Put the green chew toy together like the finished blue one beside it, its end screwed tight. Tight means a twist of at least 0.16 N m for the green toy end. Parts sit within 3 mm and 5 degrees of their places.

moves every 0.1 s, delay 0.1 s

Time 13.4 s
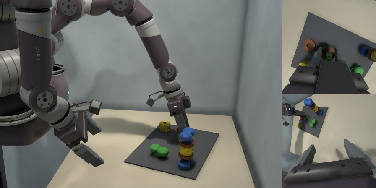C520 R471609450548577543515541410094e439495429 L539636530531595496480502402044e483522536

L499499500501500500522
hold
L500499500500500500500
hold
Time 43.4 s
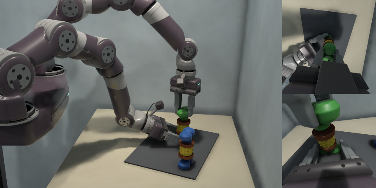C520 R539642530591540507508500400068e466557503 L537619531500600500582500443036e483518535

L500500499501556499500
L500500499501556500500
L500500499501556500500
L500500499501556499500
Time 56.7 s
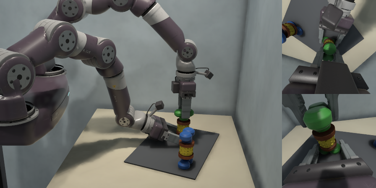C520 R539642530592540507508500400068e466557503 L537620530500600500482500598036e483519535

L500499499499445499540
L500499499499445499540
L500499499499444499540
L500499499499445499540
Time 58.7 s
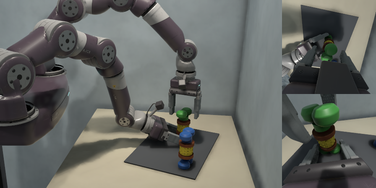C520 R539642530591540507508500400068e466557503 L537620530500600499594500466080e483519535

L499498499500462500500
L499498499500479500460
L499499499500491499460
L499499499500498499460
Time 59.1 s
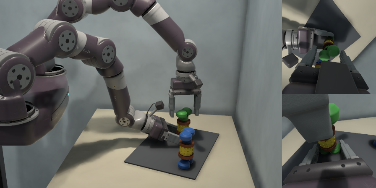C520 R539642530591540507508500400068e466557503 L537620531500600500599500515063e483518535

L499499499500500500490
L500499499500504500490
L499499499500524500490
L499499499501546500500
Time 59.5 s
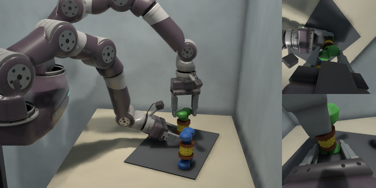C520 R539642530591540507508500400068e466557503 L537620531500600500600500508060e483518535

L499499499501555499500
L499499499501557499500
L499499499501557500500
L500499499501558500500
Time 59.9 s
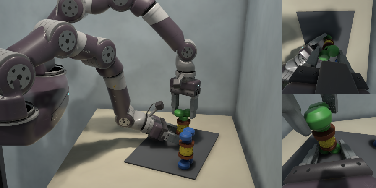C520 R539642530592539507508500400068e466557503 L537620530501600499574499433060e483518535

L499499499501556499500
L499499499501556499500
L499499499501558499500
L500499499501557499500
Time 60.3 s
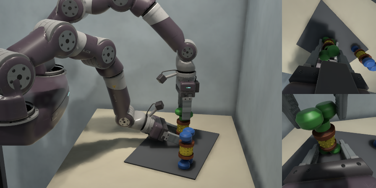C520 R539642530592539507508500400068e466557503 L537620530500600499497500400060e483518535

L499499500501557499500
L499499500501556499500
L499499500501557499500
L499499499502557499500
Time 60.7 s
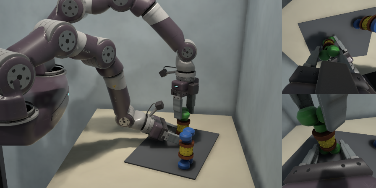C520 R539642530592540507508500400068e466557503 L537620530501600499422500437060e483518535

L500499499502557499500
L500499500501557499500
L500499500501557499500
L500499500501557499500
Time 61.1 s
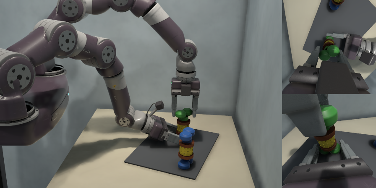C520 R539642530591540507508500400068e466557503 L537620530500600499402500519060e483519535

L500499500501556499500
L500499500501557498500
L500499499501558498500
L500499499501553498500
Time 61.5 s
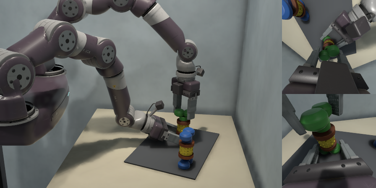C520 R539642530591540507508500400068e466557503 L537620530500600500441500581060e483519535

L500499499500533499500
L500499499500512499500
hold
hold
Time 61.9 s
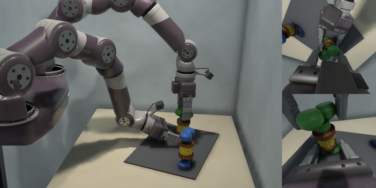C520 R539642530591540507508500400068e466557503 L537620530500600500488500599060e483519535

L500499499499475499520
L500499499499450499500
L499499499499441500500
L499499499499441500500
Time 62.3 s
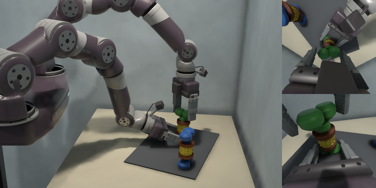C520 R539642530591540507508500400068e466557503 L537620530500600500444500583080e483519535

L499499499499440500500
L499499499499441500500
L499499499500441500500
L499499499500441500500
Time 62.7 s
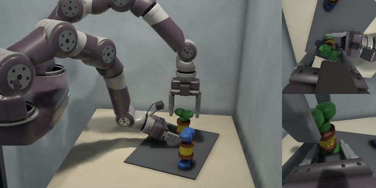C520 R539642530591540507508500400068e466557503 L537620530501600499402501519080e483519535

L499499499499441500500
L499499499499441500500
L498499500499441500500
L499499499499441500500
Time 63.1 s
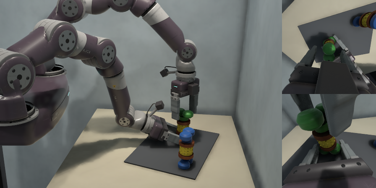C520 R539642530591540507508500400068e466557503 L537620530501600500431501427080e483519535

L499499499499440500500
L499499499499440501500
L499499499499441501500
L499499499499441500500
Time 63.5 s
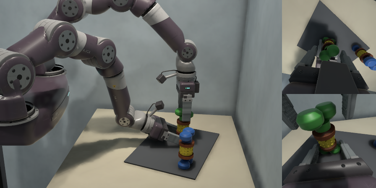C520 R539642530591540507508500400068e466557503 L537620530501600500504500400080e483519535

L499499499499442500500
L499499499499442500500
L499499499500441500500
L499499499500440500500
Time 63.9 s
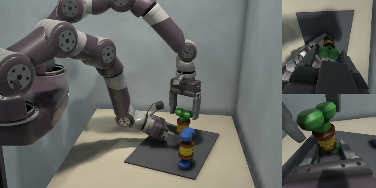C520 R539642530591540507508500400068e466557503 L537620530500600499586499449080e483519535

L499499499499440500500
L499499499499444500500
L499499499500459500500
L499499499500478500460
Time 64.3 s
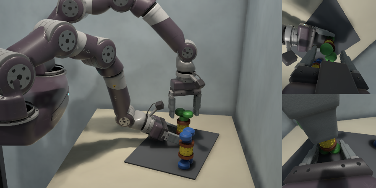C520 R539642530591540507508500400068e466557503 L537620530500600500595500531080e483519535

L499498499500491499460
L499498500500497499460
L499499499500500500490
L500499499500505500490
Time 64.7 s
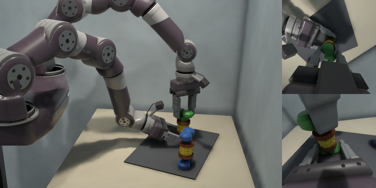C520 R539642530591540507508500400068e466557503 L537620530501600500590500543050e483519535

L500499499501526500490
L499499499501547499500
L499499499501557499500
L499499500501559500500
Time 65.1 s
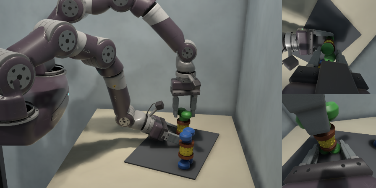C520 R539642530592540507508500400068e466557503 L537620530501600500600499497050e483519535

L500499500501560500500
L500499499501559499500
L499499499501558499500
L499499499501559500500
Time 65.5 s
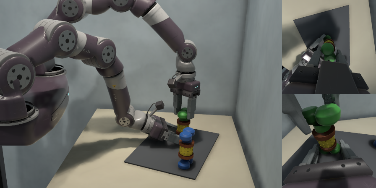C520 R539642530591540507508500400068e466557503 L537620530501600500559499419050e483519535

L499499500501559500500
L499499500501559500500
L499499499501560499500
L499499499502560499500
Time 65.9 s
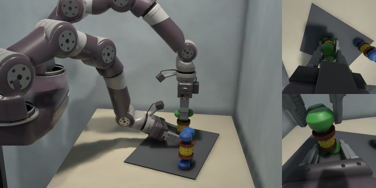C520 R539642530591540507508500400068e466557503 L537620530500600499475499403050e483519535

L500499499502560499500
L500499500501559499500
L500499500501559499500
L500499500501559499500
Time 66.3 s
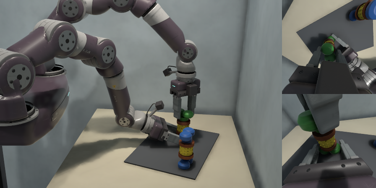C520 R539642530592540507508500400068e466557503 L537621530500600499409499460050e483519535

L500499499501559498500
L500499499501559498500
L500499499501560498500
L500499499500559499500
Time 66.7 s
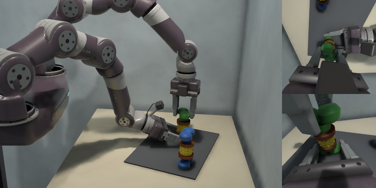C520 R539642530592540507508500400068e466557503 L537621530500600500407500536050e483519535

L499499499500559499500
L499499499500555499500
L499498499500535499500
hold
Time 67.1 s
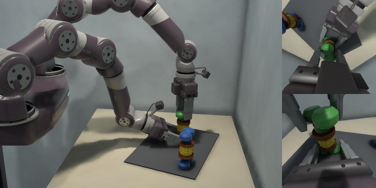C520 R539642530591540507508500400068e466557503 L537621530500600500474500597050e483519535

hold
L499498499500500500500
hold
L499498499500496500530
L500498499499476500500
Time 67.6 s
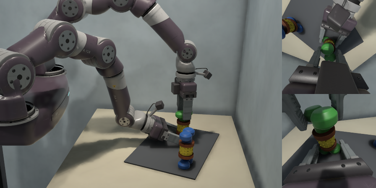C520 R539642530591540507508500400068e466557503 L537621530500600500477500597050e483519535

L499499499499455500500
L499500499499444500500
L499499499499442500500
L499499499499442500500
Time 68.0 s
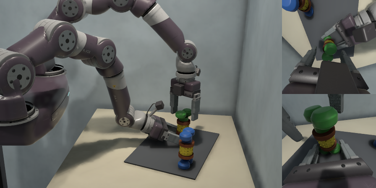C520 R539642530591540507508500400068e466557503 L537621530501600500429501570080e483519535

L499499499500443500500
L499499499500443500500
L499499499499443500500
L499499499499442500500
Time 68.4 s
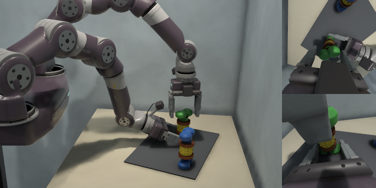C520 R539642530591540507508500400068e466557503 L537621530501600500402501480080e483519535

L499499500499442501500
L499499499499442501500
L499499499499442500500
L499499499499442500500
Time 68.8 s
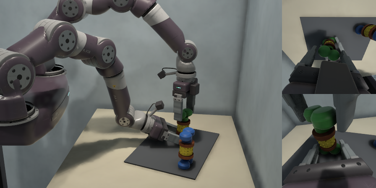C520 R539642530591540507508500400068e466557503 L537621530500600500453500412080e483519535

L499499499499443500500
L499499499500443500500
L499499499500445500500
L499499499499461500500
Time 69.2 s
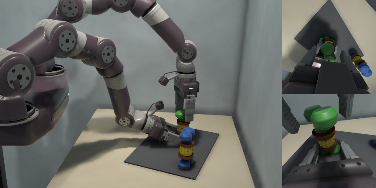C520 R539642530591540507508500400068e466557503 L537621530501600500536500407080e483519535

L499499499499478500460
L499498499500491500460
L499498499500498500460
L499499499500500500484
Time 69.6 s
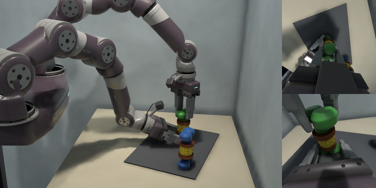C520 R539642530591540507508500400068e466557503 L537621530500600500562500422037e483519535

hold
hold
L499499499500504500500
L499499499501522500500
L499499499501541499500
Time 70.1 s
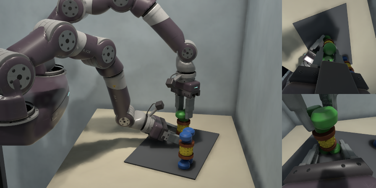C520 R539642530591540507508500400068e466557503 L537621530500600500560499420036e483519535

L499499500501550499500
L499499500501552500500
L500499500501551500500
L499499499501551499500
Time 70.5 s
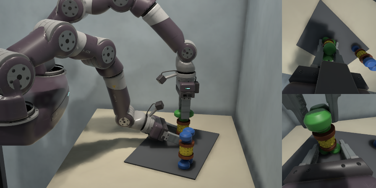C520 R539642530592540507508500400068e466557503 L537621530500600499496499400036e483519535

L499499499501552499500
L499499499501551499500
L500499500501550499500
L500499500501550499500
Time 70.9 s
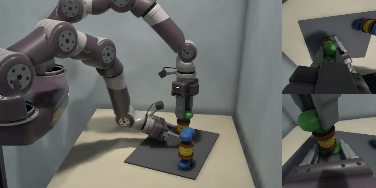C520 R539642530592540507508500400068e466557503 L537621530500600499427499432036e483519535

L500499499501544499500
L500499499501536498500
L500499499501528498500
L500499500500519499500
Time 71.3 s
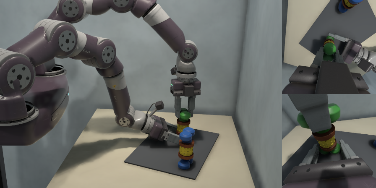C520 R539642530592540507507500400068e466557503 L537621530499600500401499490036e483519535

L500499500500510499500
hold
hold
L500499499501501498518
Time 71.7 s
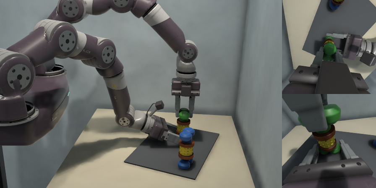C520 R539642530592540506507499400068e466557503 L537621530499600499400499508036e483519535

hold
L499499499500500499500
hold
R499499499500500500520 L499497500
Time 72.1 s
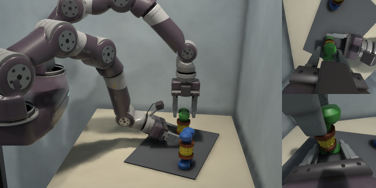C520 R539642530591540507508500400068e466557503 L537621530500600500400500508054e483519535

L499490500
R498499499 L497480499500500499500
R492496499 L493466499500499495500
R485493499 L487457500499496491500
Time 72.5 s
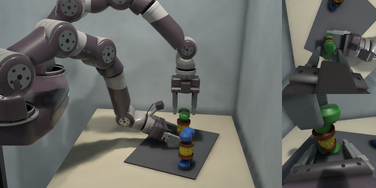C520 R539642530591540507508500400088e466557503 L537617531501600500400501508054e481516535

R475487498 L475463501496485484500
R467482497 L466474501493475479500
R464480497 L469484501494478484500
R466481497 L478489501496486491500
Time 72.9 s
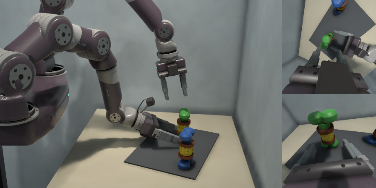C520 R531639530591540507508500400088e461550505 L529603531520598497402520492054e462498537

R474486497 L490495500498494496500
R482491497
R491495498
L499499499
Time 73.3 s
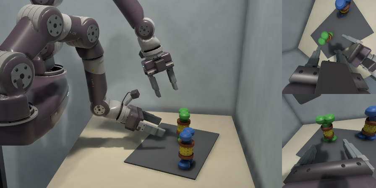C520 R517631528591540507508500400088e453542506 L522599532534594497409532473054e455494537

hold
hold
hold
hold
